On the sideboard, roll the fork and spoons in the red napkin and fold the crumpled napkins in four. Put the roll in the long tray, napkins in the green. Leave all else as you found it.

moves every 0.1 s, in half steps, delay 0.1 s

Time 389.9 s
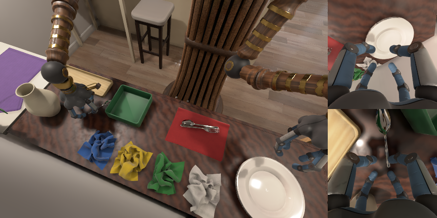C561 R406681350500600500463500407049t500466678i535500678m500535679r465500678e415579449 L622639281486593465597506477060t500540679i539500679m500461679r460500679e593633381

R493498516
R496498511t500499500
hold
R500498502t500499501
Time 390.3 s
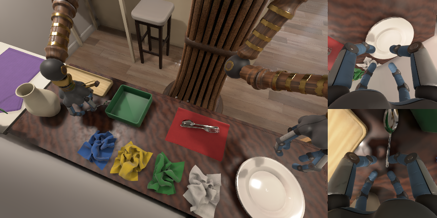C561 R404681353500600500463500407049t500466678i535500678m500535679r465500678e415578452 L622639281486593465597506477060t500540679i539500679m500461679r460500679e593633381

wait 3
R501498504
R501498506t500499500
R500498508
R498498511e498494500
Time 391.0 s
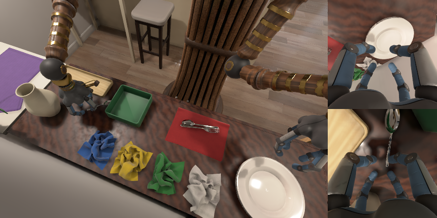C561 R404681354500600500463500407049t500466679i535500678m500535679r465500678e415578453 L622639281486593465597506477060t500540679i539500679m500461679r460500679e593633381

R497498513
R497498513
R497498513
R499498513
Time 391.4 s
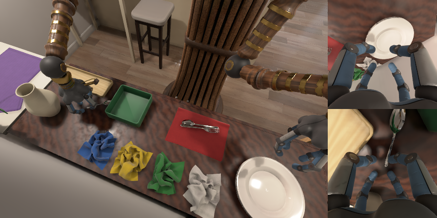C561 R403681356500600500463500407050t500465679i535500678m500535679r465500678e415577455 L622639281486593465597506477060t500540679i539500679m500461679r460500679e593633381

R500498508
R499498506
hold
hold
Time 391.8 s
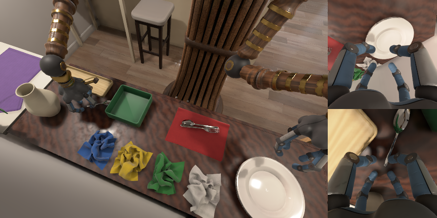C561 R402681358500600500463500407050t500465679i535500678m500535679r465500678e415577457 L622639281486593465597506477060t500540679i539500679m500461679r460500679e593633381

hold
R504498499500502500500t500502499i498500499m500498499r502500499
R506496499500506498500t500503499i496500499m500496499r504500499
R510494500501512496500
R512492499503516495500
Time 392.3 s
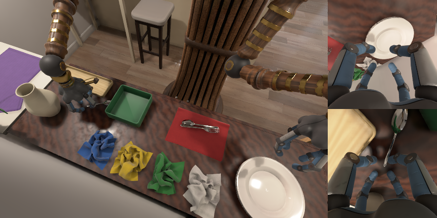C561 R403681358501600500460500408045t500467678i532500678m500532678r468500678e415578457 L622639281486593465597506477060t500540679i539500679m500461679r460500679e593633381

R514490499503518493500t500500501i501500501m500501501r499500501
R516490498502522491500t500503501i498500501m500498501r502500501
R518492498502522491500i498500501m500497501
R520492499503518493500t500505500i496500500m500496500r504500500
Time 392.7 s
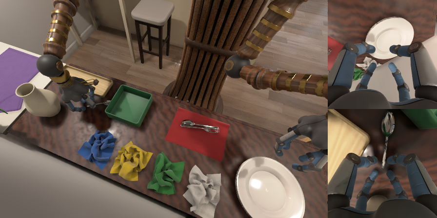C561 R406679357507600501447505416042t500469679i531500678m500531679r469500678e416579456 L622639281486593465597506477060t500540679i539500679m500461679r460500679e593633381

R523494501501512494500t500501500i499500500m500499500r501500500e501504496
R528498504501504496500t500503498i496500498m500496498r504500498
R530500505501500496500t500502500i499500500m500498500r501500500
R530500505t500501500m500499500
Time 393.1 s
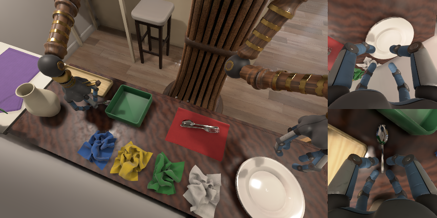C561 R410679357511599502441508420036t500472678i528500678m500528678r472500678e417580456 L622639281486593465597506477060t500540679i539500679m500461679r460500679e593633381

R530500505499500496500t500501499i498500499m500498499r502500499
R530500505501500496500t500503501i497500501m500497501r503500501
R528500504501500496500t500503501i497500501m500497501r503500501
R523502503t500503501i497500501m500497501r503500501
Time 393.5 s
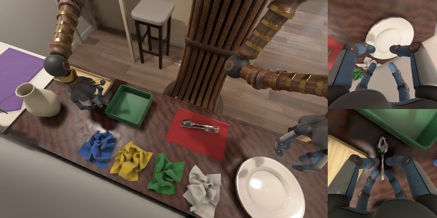C561 R418679359514599502441510420030t500475679i526500678m500525679r474500678e418582458 L622638281486593465597506477060t500540679i539500679m500461679r460500679e593633381

R513504503t500502499i497500499m500496499r503500499
R505504503t500503499i495500498m500495498r505500498
R502502501t500500501i499500500m501500500r501500500
Rt500499501m500501501
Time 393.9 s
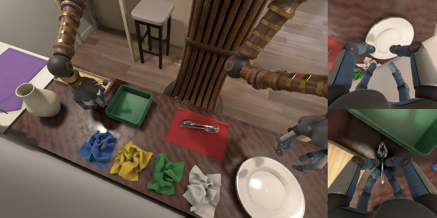C561 R420680359515599502441511420022t500479678i522500678m500521678r478500678e419584458 L622639281486593465597506477060t500540679i539500679m500461679r460500679e593633381

Rm500502501
Rm500502501r499500501
hold
Rm500502501r499500501
Rt500504500i498500501m500498501r502500501
R502500501t500506499i496500500m500496500r504500500
Rt500506500i495500500m500495500r505500500
Rt500505500i494500500m500494500r505500500
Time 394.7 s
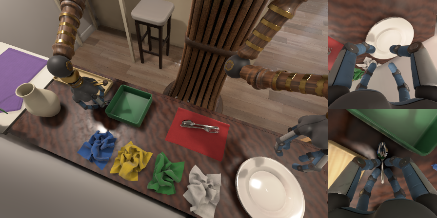C561 R420680359515599502441511420022t500479679i522500679m500521679r479500679e419584458 L622639281486593465597506477060t500540679i539500679m500461679r460500679e593633381

Rt500505500i495500500m500495500r505500500
Rt500506500i494500500m500495500r505500500
Rt500501500i494500500m500501500r500500499
Rt500503498i495500497m499495497r504500497
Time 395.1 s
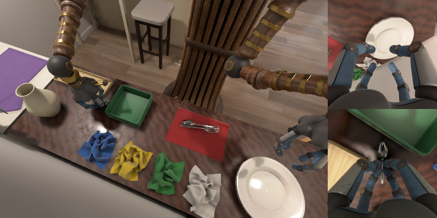C561 R420680359515599502441510420009t500486680i516500680m501515680r485500679e419584458 L622639281486593465597506477060t500540679i539500679m500461679r460500679e593633381

Rt500503497i495499496m499494496r505501497
Rm499494497r504501498
Rm499495498r503501499
Ri497498498m499496498
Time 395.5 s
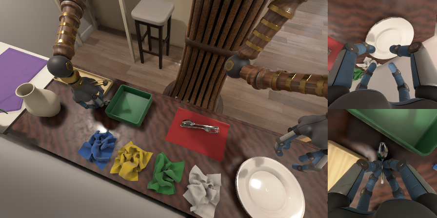C561 R420680359515599502441511420008t500486679i514501679m501514678r486499678e419584458 L622639281486593465597506477060t500540679i539500679m500461679r460500679e593633381

hold
hold
R502496501
R500494500
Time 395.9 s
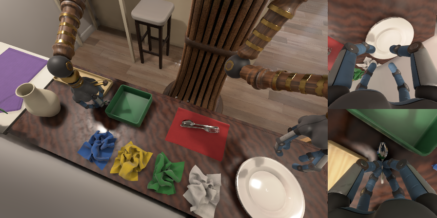C561 R420680359515599502441511420008t500486679i514501678m501514679r486499678e419584458 L622639281486593465597506477060t500540679i539500679m500461679r460500679e593633381

R498492500
R498488500
R498482500i497500499
R496480501r502500499e492486494
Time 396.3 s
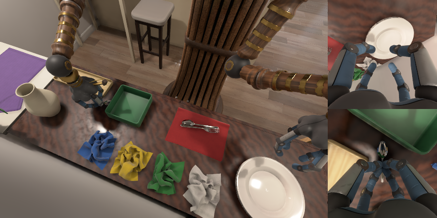C561 R419679359515599502441511420005t500488678i513499678m500512677r487500678e419583458 L622639281486593465597506477060t500540679i539500679m500461679r460500679e593633381

R496480501t500500501i500501501m500500501r500500501
R498482500t500503501i497500501m500498501r503500501
R498484500t500504501m500497501
R498484500t500506500i495500500m500495500r505500500
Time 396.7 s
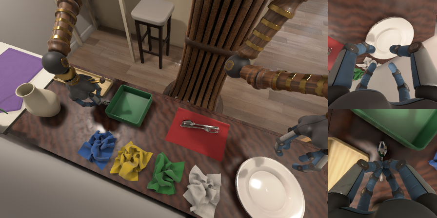C561 R418675359515599502441510420006t500488679i513500679m500513679r487500679e417581458 L622639281486593465597506477060t500540679i539500679m500461679r460500679e593632381

R500488500t500506499i493500499m500494499r507500499
Rt500505497i494500497m500495497r506500497
Rt500508496i491500495m500491495r509500495
hold
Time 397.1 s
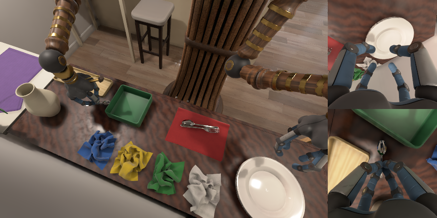C561 R417673358515599502441511420003t500490681i511500681m500512680r488500681e417580458 L622639281486593465597506477060t500540679i539500679m500461679r460500679e593633381

Rm500491496
Ri491499496
R502500501500500502500t500506496i492500496m500492496
R505502503499500504500t500503497i495500497m500495497r505500497
R505502503499502504500t500500498i499500498m500498498r502500498
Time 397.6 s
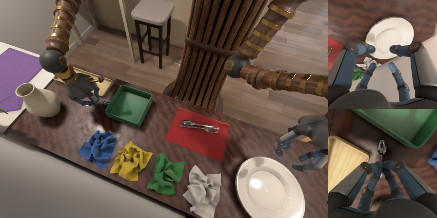C561 R417674358514599502441510420002t500490680i511501681m500512680r489501680e417580458 L622639281486593465597506477060t500540679i539500679m500461679r460500679e593632381

R505504503499502506500t500495499i504500499m500504499r496500499
R505504503499500506500t500498499i501500499m500501499r499500499
R505504503499502506500t500494499i506501499m500505499r494500499
R505504503499502506500t500497500i503500500m500502500r497500500
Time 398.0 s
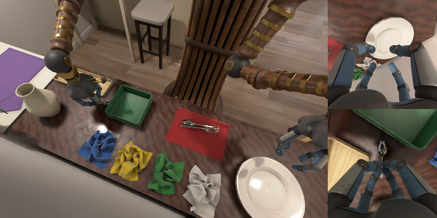C561 R418675359510599501440507420008t500486679i514500679m500514679r486500679e417580459 L622639281486593465597506477060t500540679i539500679m500461679r460500679e593633381

R507506503499500506500t500493500i507500500m500506500r493500500
R505506503499500506500t500497500i503500500m500504500r497500500
R505508503499502504500t500497500i503499500m500504500r497500500
R504510501i502499500
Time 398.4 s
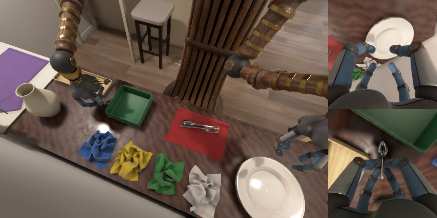C561 R418677359506600501439504421019t500480679i519501679m500519679r481500679e418581460 L622639281486593465597506477060t500540679i539500679m500461679r460500679e593632381

R506512501
R506512501m500501500
R504510501
R502508501
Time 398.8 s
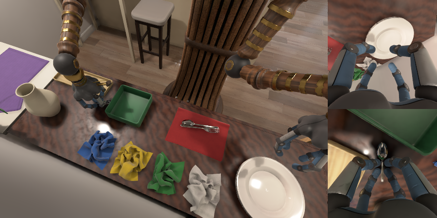C561 R419680359505600501439504421021t500480679i521500679m500520679r480500679e419583460 L622639281486593465597506477060t500540679i539500679m500461679r460500679e593632381

R502504501
hold
Rr499500500
hold
Rr499499500
R503500503
Rt500504500i496500500m500497500r503500500
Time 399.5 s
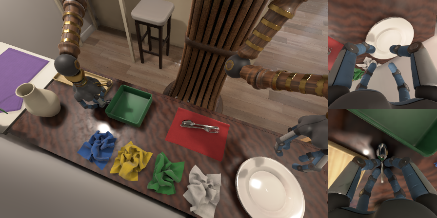C561 R419681359505600501439504421021t500480679i521500679m500520679r480500678e419583460 L622639281486593465597506477060t500540679i539500679m500461679r460500679e593632381

Rt500505500i495500500m500496500r504500500
Rt500505500i495500500m500496500r504500500
Rt500505500i494500500m500495500r504500500
Rt500501499i494500499r504500500
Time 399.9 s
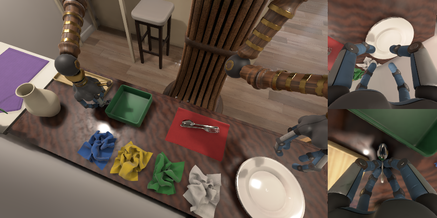C561 R419681360505600501439504421013t500484679i517500679m500517679r483500679e419583460 L622639281486593465597506477060t500540679i539500679m500461679r460500679e593632381

Rt500501499i498500499m500499500r501500500
Rt500504497i495500496m500496497r504500497
Rt500505498i495499497
hold
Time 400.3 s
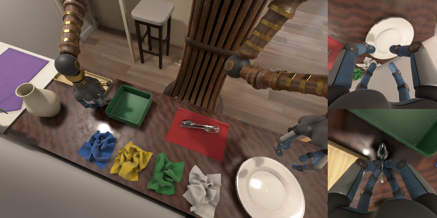C561 R419681360505600501439504421011t500485679i515501679m500515679r484500679e419583460 L622639281486593465597506477060t500540679i539500679m500461679r460500679e593632381

Rt500503499i496498498m499497499r502501499
hold
hold
R500498500
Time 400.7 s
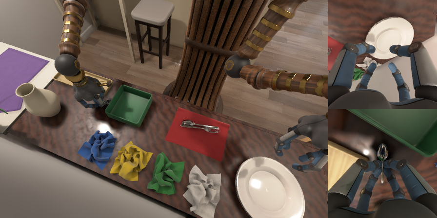C561 R419681360505600501439504421010t500486679i514501679m501515678r485499678e419584460 L622639281486593465597506477060t500540679i539500679m500461679r460500679e593632381

R498498499
R493496497
R488494494
R484494493
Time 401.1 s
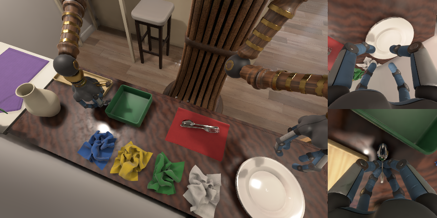C561 R418681359505600501439504421010t500486679i515501679m501515678r485499678e419583460 L622639281486593465597506477060t500540679i539500679m500461679r460500679e593633381

R482494492i496497498m498497498r502502499
R481494490
R483494488
R483494488e493490481
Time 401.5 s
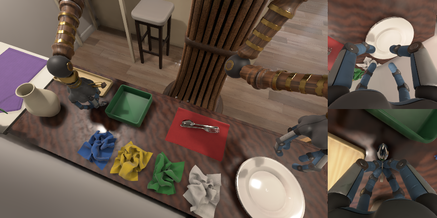C561 R413680357505600501439504421009t500486679i515501679m500514678r485499678e418582457 L622639281486593465597506477060t500540679i539500679m500461679r460500679e593632381

R481494490
R481494490
R483494490
R486496491t500504498m499499500
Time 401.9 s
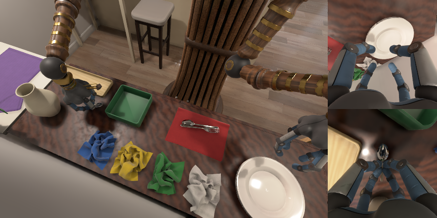C561 R408679354505600501439504421009t500486679i515501679m500514677r485500678e417581454 L622639281486593465597506477060t500540679i539500679m500461679r460500679e593632381

R488496493
R493496496
R496496499
hold
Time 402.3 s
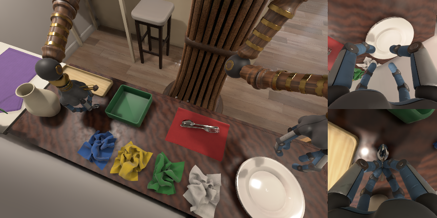C561 R406679352505600501439504421009t500486679i515501679m500514678r486500678e417580452 L622639281486593465597506477060t500540679i539500679m500461679r460500679e593632381

R502498500
hold
hold
R500498502
R498498500
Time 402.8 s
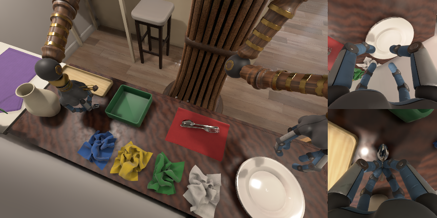C561 R406679352505600501439504421009t500486679i515501679m500514678r486500678e417580451 L622639281486593465597506477060t500540679i539500679m500461679r460500679e593632381

R496500499
R492502500
R488502501
R487502499
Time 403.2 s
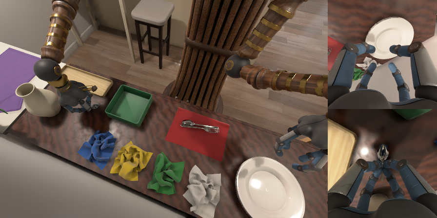C561 R404679352505600501439504421009t500486679i515501679m500514678r486500678e417580451 L622639281486593465597506477060t500540679i539500679m500461679r460500679e593632381

R489502498
R492502500
R494502501
R496500501
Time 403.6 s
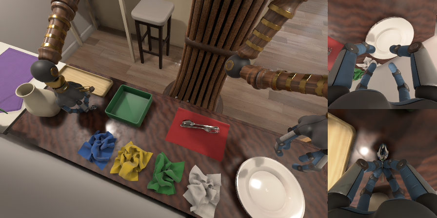C561 R401680352505600501439504421009t500486679i515501679m500514678r486500677e417580450 L622639281486593465597506477060t500540679i539500679m500461679r460500679e593632381

hold
Rr500501500
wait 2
Rt500502499i498498499m500499500
Rt500501500i500500501m500499500r501500500
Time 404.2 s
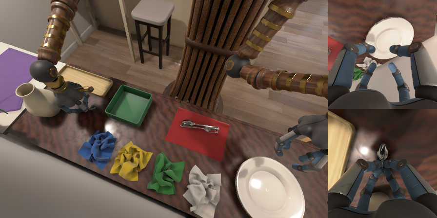C561 R400680352505600501439504421009t500486679i515501679m500514678r486500677e417580449 L622639281486593465597506477060t500540679i539500679m500461679r460500679e593632381

Rt500499500i501500500m500501500r499500500
Rt500498500i502500500m499502500r498500500
Rt500497499i502500499m499503500r497500500
Rt500497499i503500499m499504500r496500500
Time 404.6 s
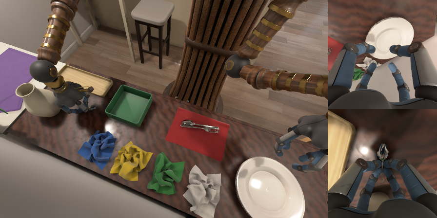C561 R400681352505600501439504421011t500484679i516501679m501515678r485500677e417580449 L622639281486593465597506477060t500540679i539500679m500461679r460500679e593632381

Rt500497500i504500500m499505500r495501500
Rm500504500
Rt500498500i502499500r498500501
Rt500498500i501499500m500501501
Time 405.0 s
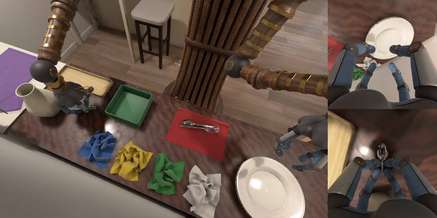C561 R400681352505600501439504421019t500481679i520501679m500520678r480500677e417581449 L622639281486593465597506477060t500540679i539500679m500461679r460500679e593632381

Rr500500501
Rr500500501
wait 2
Ri501500500m500501500r499500500
R504496501t500498500i503500500m500503500r497500500
R504492501r496500500
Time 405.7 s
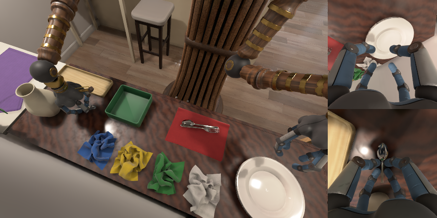C561 R400681352505600501439504421022t500479679i521500679m500521679r479500679e417580449 L622639281486593465597506477060t500540679i539500679m500461679r460500679e593632381

R505488503t500497500i503500500m500503500
R507486503t500497500i503500500m500503500r497500500
R509486502t500497500i503500500m500503500r497500500e495490497
R513488501500500502500t500496500i504500500m500504500r496500500
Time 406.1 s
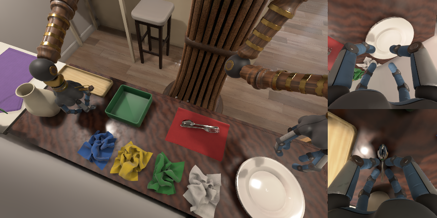C561 R401679352505600501439504421029t500475679i524500679m500524678r475500679e416580450 L622639281486593465597506477060t500540679i539500679m500461679r460500679e593632381

R519490502
R523494503499500502500t500496500i505500500m500505500r496500500
R526496504499500504500i503500500
R528496504t500496500i505500500m500505500r495500500
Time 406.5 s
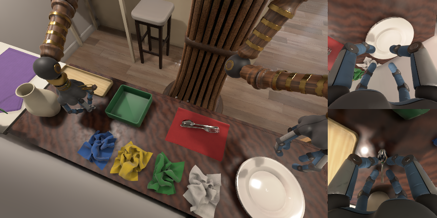C561 R405677352503600500439502421038t500471679i529500679m500529678r471500678e416579452 L622639281486593465597506477060t500540679i539500679m500461679r460500679e593632382

R528498504499500502500i503500500r497500500
R524498505499500504500t500496500i504500500m500504500r496500500
R521498503r497500500
R515498503
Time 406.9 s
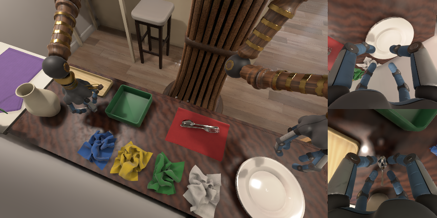C561 R410677353501600500438500421046t500467679i532500679m500533678r468500678e417580454 L622639281486593465597506477060t500540679i539500679m500461679r460500679e593632382

R509498502
hold
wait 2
R502498501500500502500
R502500501
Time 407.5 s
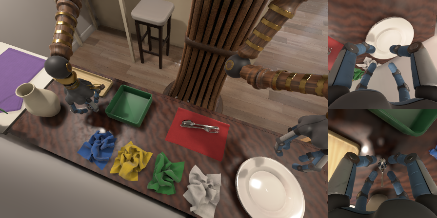C561 R411677353501600500439500421049t500466679i534500679m500534678r466500679e417581454 L622639281486593465597506477060t500540679i539500679m500461679r460500679e593632382

R502504500
R500506500
R500508500
R500508500
